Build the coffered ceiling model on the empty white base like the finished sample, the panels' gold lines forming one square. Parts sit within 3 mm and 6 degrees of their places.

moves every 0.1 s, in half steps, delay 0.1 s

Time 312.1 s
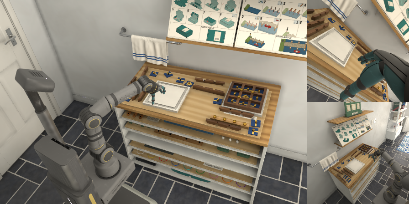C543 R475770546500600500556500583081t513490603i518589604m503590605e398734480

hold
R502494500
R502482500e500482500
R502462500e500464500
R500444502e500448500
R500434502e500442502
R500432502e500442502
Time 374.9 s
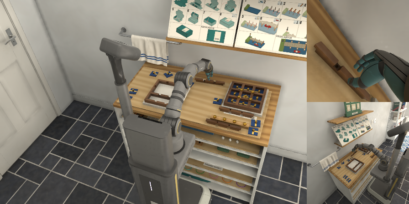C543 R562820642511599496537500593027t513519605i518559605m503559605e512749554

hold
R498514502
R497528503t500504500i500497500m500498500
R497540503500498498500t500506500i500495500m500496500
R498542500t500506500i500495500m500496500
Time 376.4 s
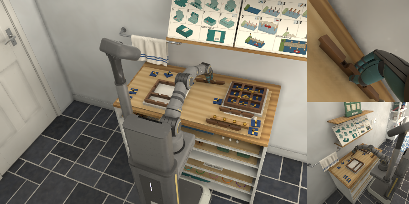C543 R562827642512599496536500593014t512527605i518552606m503553605e513752556

R472440492
R447430483498502502500
R415438477495502503500
R390456470489504505500
R373474466487504505500
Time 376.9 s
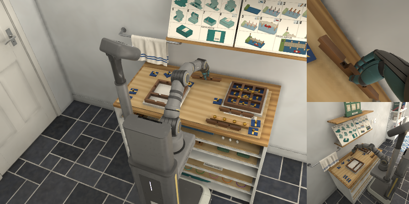C543 R553817640511599495536501593014t512526605i518552606m503553605e508744553

R369484464487504505500
R366486463487504507500
R366488463489504507500
R364488463487504505500
R364490463487504505500e425474468
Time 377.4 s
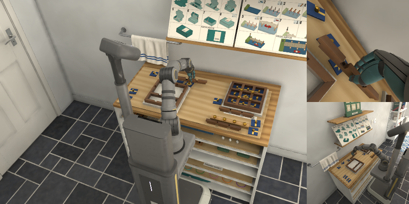C543 R528814633507599487539510592014t512526605i518552606m503553605e492734548

R364490463487504505500e429478467
R366490463489504505500
R371492464487504505500
R379496466487504505500t502504499
R403504473
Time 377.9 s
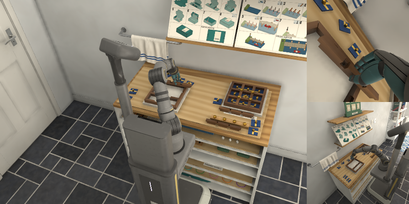C543 R504812627504598479540517590014t512526605i518552606m503553605e479729541

R428510480
R456510488
hold
hold
hold
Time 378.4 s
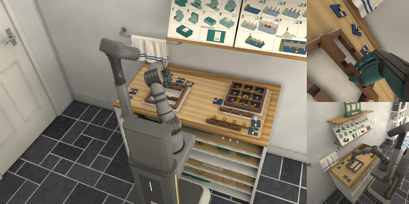C543 R489813623502597475541522589013t513526605i518552606m503553605e473729539

hold
R502506500498500502500
R504512499
R504518499496500501500
R502520500496498501500t500504499
R502520500496498501500
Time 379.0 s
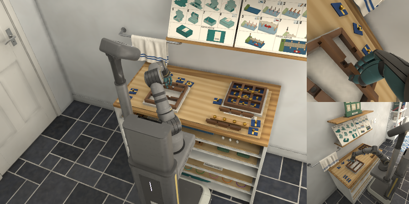C543 R489815622502597474541523588013t513526605i518552606m503553605e474729540

R502518500496500501500
R504516499
R502514500498500500500
R502510500
R502510502
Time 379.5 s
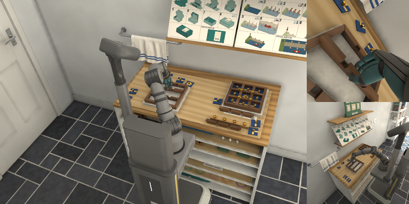C543 R489819622502596472541525588013t513527605i518552606m503553605e473731542

hold
R503504503502500500500
hold
R503502503506500499500
R502504500517500492500
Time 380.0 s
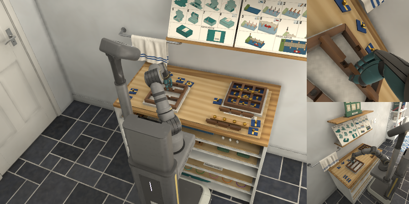C543 R489820623502596473541524588013t513527605i518552606m503553605e473732542

R501508496528500487500
R501510494529500485500
R499510494526500488500
R499508494521500491500
R499508494515500494500
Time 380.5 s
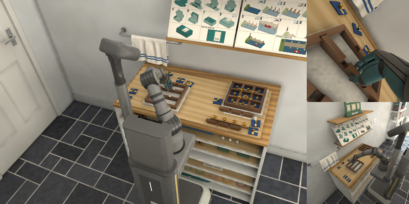C543 R489822623509599488542507591013t513526605i518552606m503553605e468731539

R501506496511500495500
R502504498
hold
hold
hold
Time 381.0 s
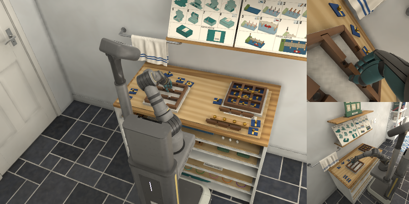C543 R489823622512599494542501591013t513526605i518552606m503553605e464731537

R502500500t500503499i500498499
R502498500t500501500i500499500
Rt500499500i500501500m500501500
Rt500499500i500501500m500502500
Rt500498500i500502500m500503500
R502496500t500497500i500503500m500503500
R502480500t500495500i500506500m500504500
R504460499i500504500m500502500
R517450492500506500500t500498500
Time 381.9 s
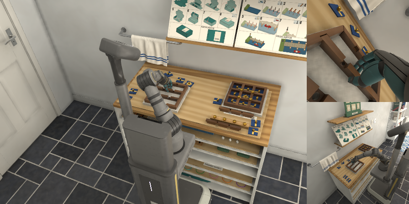C543 R489822622512599494542501591021t513522605i518556606m503557605e464731536

R537450481498512498500m500501500
R562464465497526495500t500494499i500506499m500506500
R584480454496536491500t500492499i500508499m500508500
R602492446497546488500i500506500
R611498440497550488500t500497500
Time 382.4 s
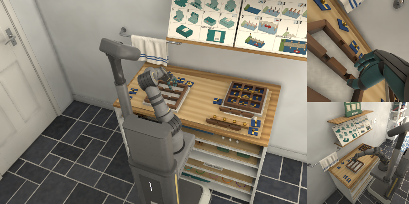C543 R499814617514599491554501584037t512515604i518564605m503564605e466727532

R617500438499550488500
R619500436499550486500
R619500436499550486500
R619498436501550485500
R619500436501552485500
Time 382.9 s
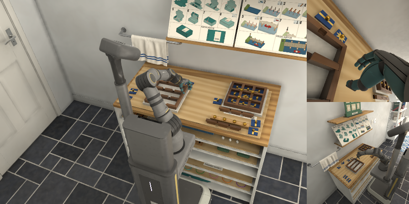C543 R521814605518597485578496562040t512513604i518565606m503566605e463729533

R619500436503550485500
R619500436503550485500
R619500436503550485500
R619500436504550483500
R619500436504550483500
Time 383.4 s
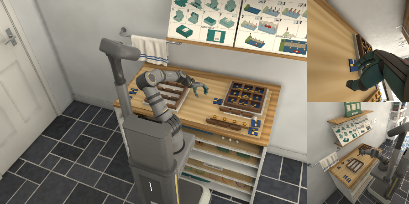C543 R542814593520596480593487535040t512513604i518565606m503566605e463734540

R619500436506550482500
R619500436507548484500
R620500433509548484500
R618500434509548484500
R618500434510548481500
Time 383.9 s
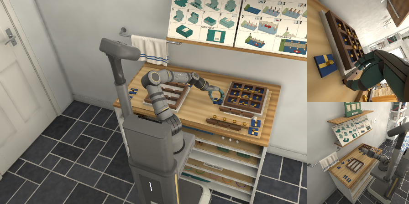C543 R567814580524594476597475499040t512513604i518565606m503566605e469742550

R618500434510548481500
R619500436510548481500
R619500436510548481500
R618502434512546481500
R614502435514546480500
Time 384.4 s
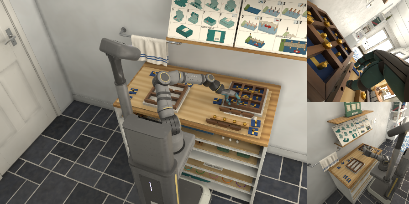C543 R590814567527593474587465466040t512513604i518565606m503566605e482751560

R598502445514544480500
R578504455512538483500
R562510465509528488500
R549516472
R535516482
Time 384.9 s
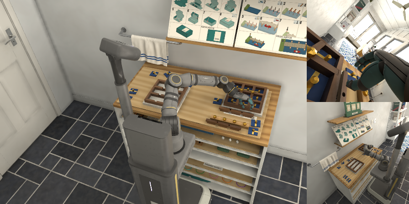C543 R606815558530592474572460443040t512513604i518565606m503566605e498761563

hold
hold
hold
hold
B500501500
B500508500
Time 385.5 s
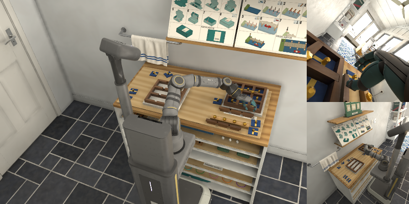C543 R611817556531592474570460441040t512513604i518565606m503566605e503763563

B500522500
B500539500
B500552500
B500559500
B500560500
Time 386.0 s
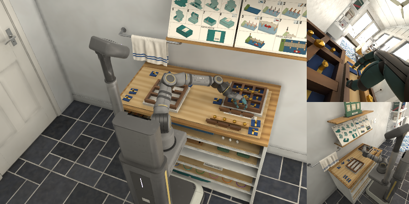C543 R596817563531592474570460441040t512513604i518565606m503566605e490763569

B500556500
B500547500
B500534500
B500518500
hold
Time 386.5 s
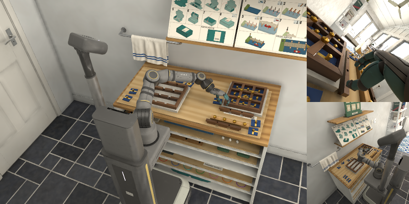C543 R574817573531591474570459441040t512513604i518565606m503566605e467763580

hold
hold
hold
hold
hold
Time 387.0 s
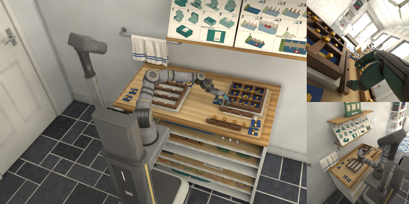C543 R574817573531592474570460441040t512513604i518565606m503566605e466763581

R502514498
R503528497
R503538497498500500500
R501538496
R497528488
R496514481
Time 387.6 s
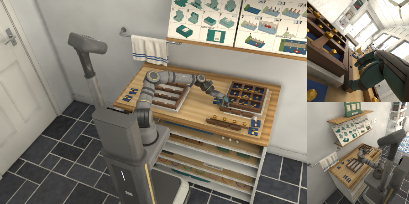C543 R574821573531591474570460441040t512513604i518565606m503566605e467766581

R493506471
R492500465
R493500463
R493498463
R493500463
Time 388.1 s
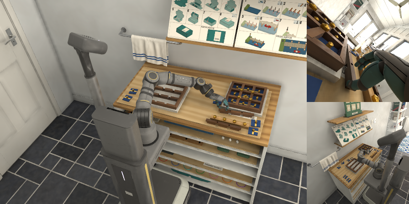C543 R573824567531591474570459441040t512513604i518565606m503566605e465765582

R494498464
R495490477
R498480490
R500464500
R502452502
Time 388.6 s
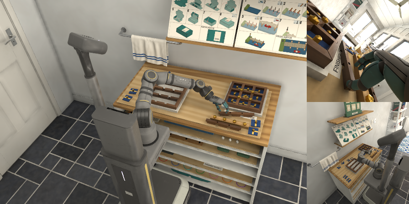C543 R572822562531591474570459441040t512513604i518565606m503566605e464763581

R502460500
R502474500
R500490500
hold
hold
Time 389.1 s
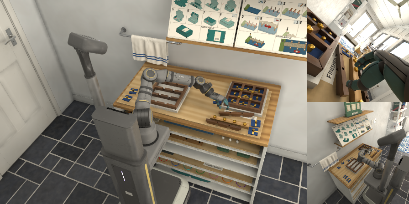C543 R572816562531591474570459441040t512513604i518565606m503566605e463759580

hold
R502500500500494498500t500506500i500494500m500495500
R504500499498486500500
R508500498496474501500t500505500i500494500m500495500
R512500497492464502500t500504500i500496500m500495500
R513502495492456502500t500501500i500498500m500499500
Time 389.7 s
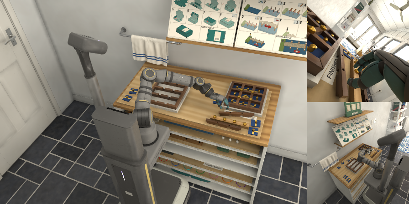C543 R573816562533591475574459447029t513519604i518559606m503560605e462759580

R515502494491452504500t500501500i500498500
R515502494491450504500m501500500
R515500494491450504500t500501500i500498500m500499500
R516500496491448506500t500502500i500500499m500498500
R515500494491448506500i500499500m500499500
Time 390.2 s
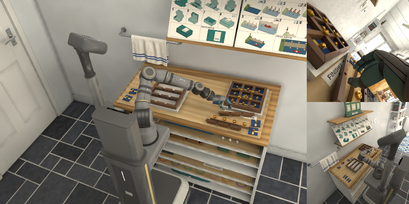C543 R576816561538591481588458477025t513520604i518556606m504559605e462754578

R516500496492448508500i500499500
R515500494492450508500t500502500i500499500m500499500
R516500496492450508500t500501500i500501500
R515500494492450508500
R516500496492450510500
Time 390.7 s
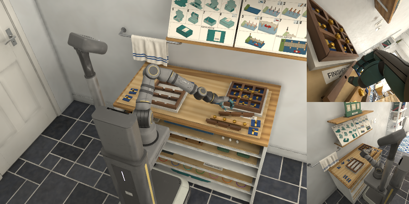C543 R579817561538592488592463510022t513522604i518556605m504557605e469745572

R516500496492450512500e557454434
R516498496492450512500e558458429
R515498494494450512500e554468432
R515498494492450512500e553476435
R516500496493450514500e551488445
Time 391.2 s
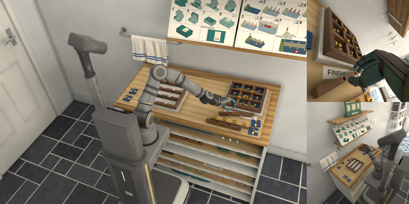C543 R581817560534594495586471543022t513522604i518557605m504557605e479736559

R514500497493450514500e547500456
R514500497493450516500
R511502495493450516500
R511502495492450518500
R511502495492452518500
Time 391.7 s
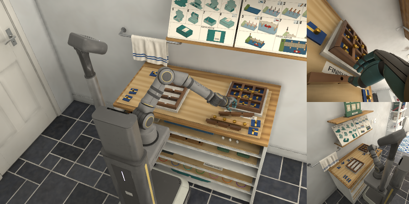C543 R584817560527596501571480568022t513522604i518557605m504557605e489736551

R511502495492452518500
R512502497492452518500
R512502497494452518500
R512502497494454520500
R512502497494454520500
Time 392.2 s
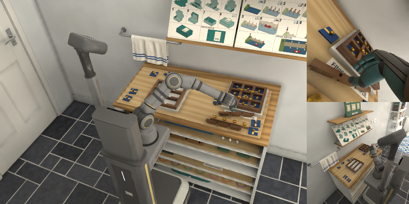C543 R586817559513599503544492589022t513522604i518557605m504557605e498743547

R512502497494456520500
R512504497494460518500
R520510497495470513500
R528516496498482509500
R524516497
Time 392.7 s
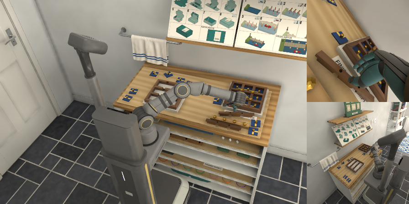C543 R588818559501600500519500598022t513522604i518557605m504557605e509755541

hold
hold
hold
hold
R500512500500500498500
R500524500t500502500i500497500m500497500
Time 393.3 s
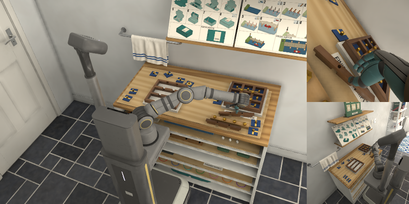C543 R591820558499600501517499599022t513522604i518557605m504557605e513762537

R500536500t500505500i500495500m500495500
R500538502i500495500m500495500
R500528502t500504500i500495500m500495500
Ri500495500m500495500
Ri500498499m500500499
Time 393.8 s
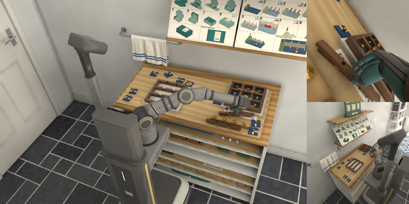C543 R591826558500600500517500599014t513526605i518552606m504552605e513764538

Rm500501499
Rt500503499
hold
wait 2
R500478500
R497458503
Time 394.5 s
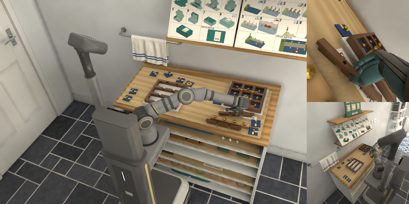C543 R591827558500600500517500599014t513526605i518551605m504552605e513764538

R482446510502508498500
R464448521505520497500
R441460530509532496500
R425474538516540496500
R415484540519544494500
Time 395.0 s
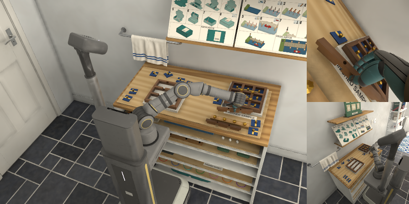C543 R587818561502600503525497597014t513526605i518551605m504552605e507753543

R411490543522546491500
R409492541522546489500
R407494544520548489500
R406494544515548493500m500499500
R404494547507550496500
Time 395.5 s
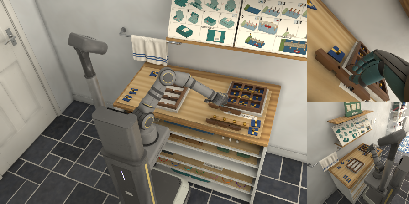C543 R573816569511598514549482585012t513527604i518550605m504552605e488734548

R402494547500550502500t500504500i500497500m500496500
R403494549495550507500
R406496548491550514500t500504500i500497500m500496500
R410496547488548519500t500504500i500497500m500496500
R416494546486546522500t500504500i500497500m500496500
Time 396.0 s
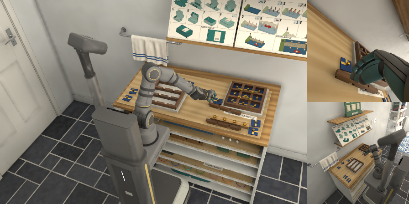C543 R555814578517598513574478563005t513531604i518548605m504549605e470722543

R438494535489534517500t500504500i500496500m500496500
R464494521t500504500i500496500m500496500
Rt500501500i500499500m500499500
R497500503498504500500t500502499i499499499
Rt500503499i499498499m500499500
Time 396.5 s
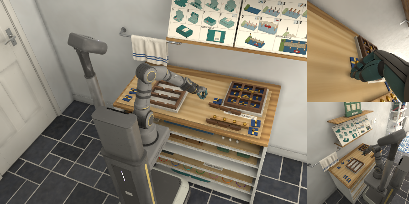C543 R541813585508600504589491544000t513535605i518544605m504543605e465718536

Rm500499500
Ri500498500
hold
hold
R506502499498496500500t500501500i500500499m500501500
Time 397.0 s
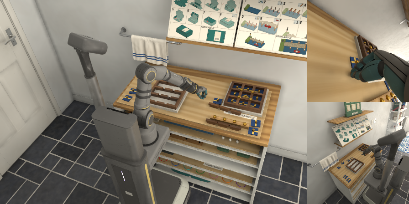C543 R541813585509600503590491543000t513535604i518544606m504543605e465718537

R512504497498490502500t500494500i500506500m500507500
R521506495497482503500t500488500i500514501m500511500
R527506494497476503500t500487500i500512500m500512500
R531508493497474503500m500509500
R534508494497470503500
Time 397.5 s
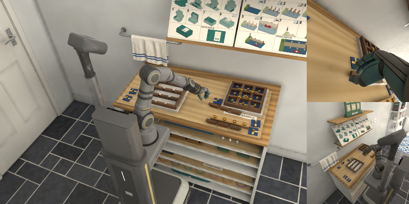C543 R544814584507600502585493552018t512524605i518556606m503554605e470719534

R539510493497466505500
R543508492499460504500
R545506492499456506500e594548400
R545502492499452506500
R540502495499452506500
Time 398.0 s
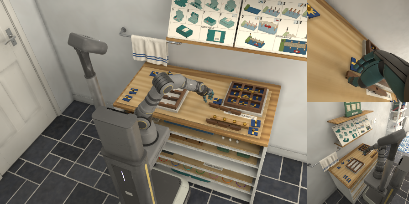C543 R551817583503600500571498571024t513521605i518557605m503557605e485724520

R537504493499456506500
R537514493501468504500
R539522491
R529522493500492500500
hold
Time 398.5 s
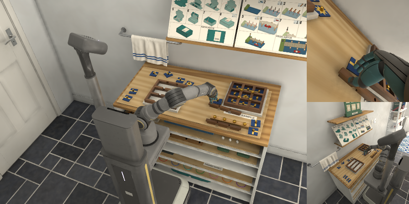C543 R558818581500600500553500585024t513521605i518557605m503557605e499736506

hold
hold
hold
R500514502
R500526502t500504500i500498500m500497500
R500540502t500506500i500495500m500495500
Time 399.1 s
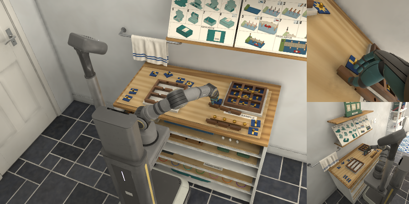C543 R560820581500600500552500586024t513521605i518557605m503557605e501739506

R500540502
R498530502t500505500i500495500m500495500
Rt500499500i500495500m500495500
R500508500t500502499i500499500m500500499
R500504500m500501499
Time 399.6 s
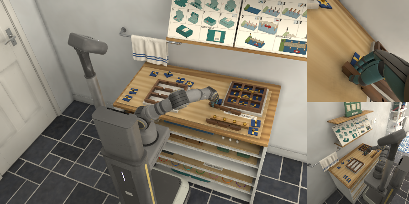C543 R560827581500600500552500586014t512526605i518552606m503552606e503741507

hold
hold
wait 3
R487500505500498500500
R473500508500494500500
R460500511500492500500
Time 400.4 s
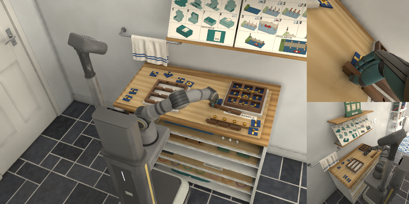C543 R560827581500600500552500586014t513526604i518553606m503553605e503741507

R454500513500490500500i500499499m500499500
R450500516500490500500
R450500516500490500500
R450500516500490502500
R456500512500490502500
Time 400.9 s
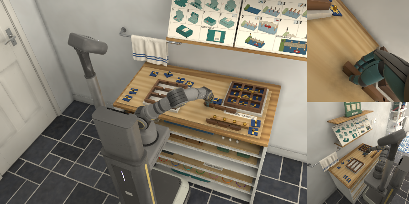C543 R551827584500600500546500589014t512526604i518553605m503553605e501738508

R467500510
hold
hold
hold
hold
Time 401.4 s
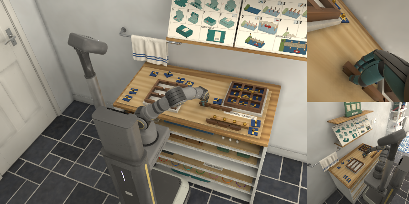C543 R545827585500600500542500591014t512526604i518553605m503553605e500736508

hold
R500498500t500501500
Rt499500500i500499500m500499500
Rt500499500i500501500m500501500
Rt500498500i500502500m500502500
R502498502t500498500i500503500m500503500
R502496502t500497500i500503500m500504500
R500482502t501497500
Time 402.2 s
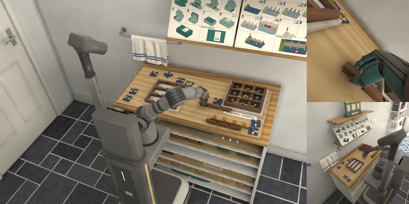C543 R545827585500600500542500591018t512524604i518555605m503555605e499736507

R504464499i500502500
R519450492
R541448482t500498500i500502500m500502500
R567460470t500498500
R584478462m500501500e528542469
